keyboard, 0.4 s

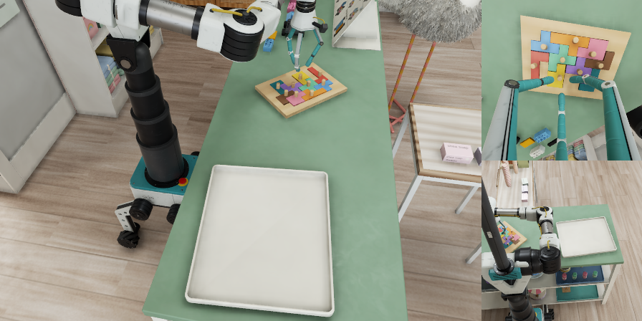R 182 759 1116, 1 100 0, -99 1 -15, 38, tips 0 -25 200, 22 13 200, -22 12 200. Base. Camera 1660, -3 75 66, 100 3 0

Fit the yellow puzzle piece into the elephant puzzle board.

> a56 r58 s24 x1
